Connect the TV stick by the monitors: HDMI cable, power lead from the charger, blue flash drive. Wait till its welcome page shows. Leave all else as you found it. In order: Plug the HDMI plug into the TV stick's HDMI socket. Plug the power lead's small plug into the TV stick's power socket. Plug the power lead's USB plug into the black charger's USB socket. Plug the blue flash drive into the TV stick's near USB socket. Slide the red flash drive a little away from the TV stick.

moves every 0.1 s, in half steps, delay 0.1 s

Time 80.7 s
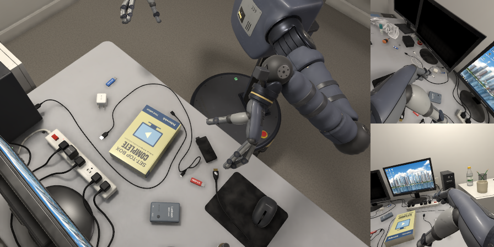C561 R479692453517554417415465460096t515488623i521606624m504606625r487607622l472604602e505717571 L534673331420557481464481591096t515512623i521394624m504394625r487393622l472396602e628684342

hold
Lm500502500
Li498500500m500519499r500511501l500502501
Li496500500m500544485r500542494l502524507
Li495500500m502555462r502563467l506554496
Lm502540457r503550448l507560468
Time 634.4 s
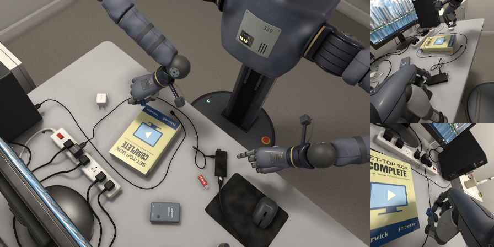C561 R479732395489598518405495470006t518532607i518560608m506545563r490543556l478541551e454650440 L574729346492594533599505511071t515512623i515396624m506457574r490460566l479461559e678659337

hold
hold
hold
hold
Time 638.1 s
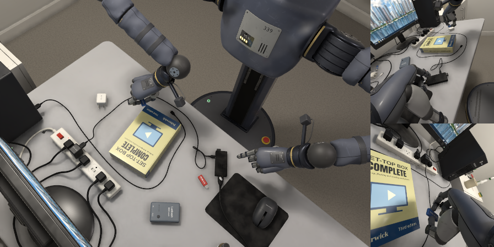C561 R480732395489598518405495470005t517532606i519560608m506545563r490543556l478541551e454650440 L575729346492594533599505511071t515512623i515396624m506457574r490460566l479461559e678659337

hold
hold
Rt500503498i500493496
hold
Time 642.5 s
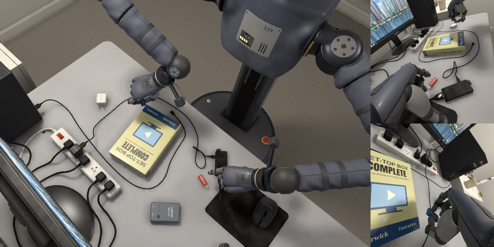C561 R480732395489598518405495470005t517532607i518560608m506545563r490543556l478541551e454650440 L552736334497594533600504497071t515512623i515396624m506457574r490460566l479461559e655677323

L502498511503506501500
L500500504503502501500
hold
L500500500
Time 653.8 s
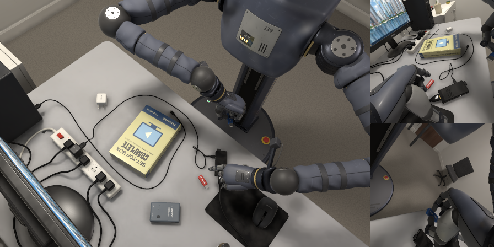C561 R555727378507596473599497512006t518532607i518560608m506545563r490543556l478541551e461669425 L552735335497594535600505494071t515512623i515396624m506457574r490460566l479461559e655677323

hold
hold
hold
hold
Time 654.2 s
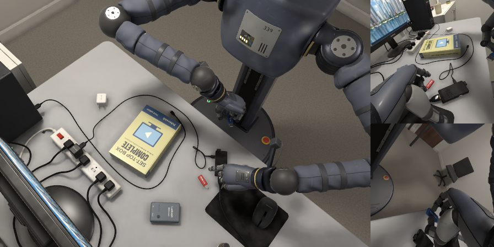C561 R555727378507596473599497512006t518532607i518560608m506545563r490543556l478541551e461669425 L552735335497594535600505494071t515512623i515396624m506457574r490460566l479461559e655677323

hold
hold
hold
Rt498504497
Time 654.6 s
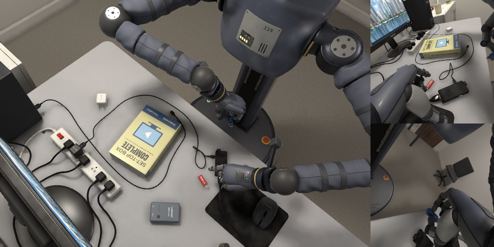C561 R555727378507596473599497512006t518532607i518560608m506545563r490543556l478541551e461669425 L552735335497594535600505494071t515512623i515396624m506457574r490460566l479461559e655677323

hold
hold
hold
Lt500498501i500501500
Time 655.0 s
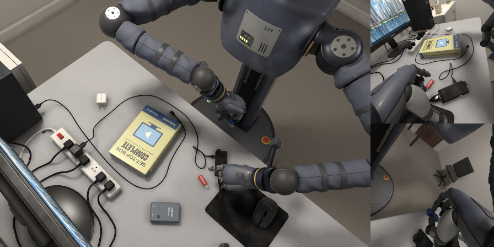C561 R555727378507596473599497512005t516532606i518560608m506545563r490543556l478541551e461669425 L552735335497594535600505494071t515512623i515396624m506457574r490460566l479461559e655677323

R500508500 L498504501t500485502i500509501
R501516497499500503500 L498508501t500483499i500512501
R500520496 L497512499t500486496i500510499
R500522496499498503500 L497512499t500490490i500510491
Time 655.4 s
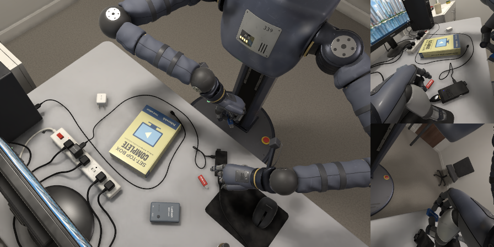C561 R555728377506596473599497512005t516532606i518560608m506545563r490543556l478541551e461670424 L552736335497594535600505494054t516500624i515405626m506457574r490460566l479461559e654678323

R501526497e505504492 L497514499t500489485i500512484
R501530497497500502500e506510494 L496514498t501489487i501511484
R500532496498500504500e504512495 L496514498t501488492i501510491
R500534496498498504500 L497514499t500495499i500499501
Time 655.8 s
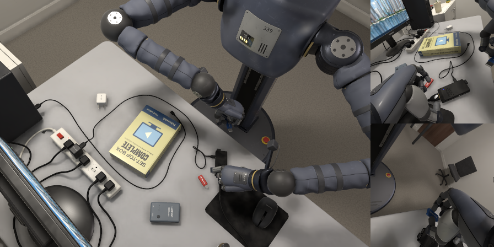C561 R555734376504596472599499513005t516532606i518560608m506545563r490543556l478541551e462672423 L551739335497594535600505494031t516485609i516421611m506457574r490460566l479461559e653679323

R499532494 L497516499t500496499i501504499m500500499r500500499
R500532496498500504500 L497514499t500500499i501505498m500499500r500501500
R500530496498500504500 L497512499t501498499i501506498m500499500
R500528496497498502500t500503498 L497512499t500498500m500500501
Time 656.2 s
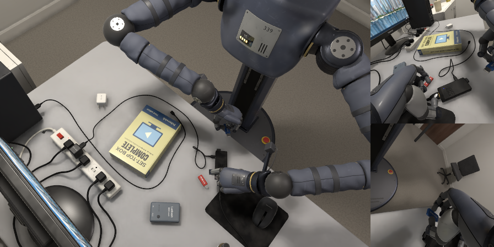C561 R554742375502595470599503514005t516532606i518560608m506545563r490543556l478541551e464676422 L550743335497594535600505494021t517478606i517428607m506456574r490460566l479461559e652681323

R499526494 L497512499
R499524494499500503500 L497512499t500498499i501505499m500501499r500499499
R499522494499500503500 L497512499t500499500i500501500m500500499r500499500
R500522496 L498510501
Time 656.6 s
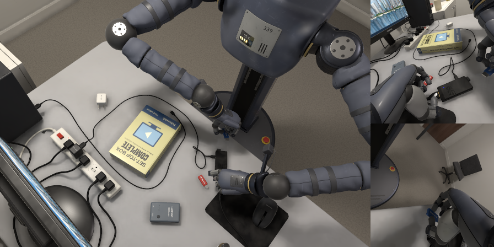C561 R554748373500595469599504514005t516532606i518560608m506545563r490543556l478541551e465679421 L550746334497594535600505494016t517476606i518432607m506457574r490460566l479461559e651682323

R501520494498500501500 L498508501t500501500i499498500
R500516493 L497508499m500500501
R499514491 L497508499i500499500
R500514493 L500508500
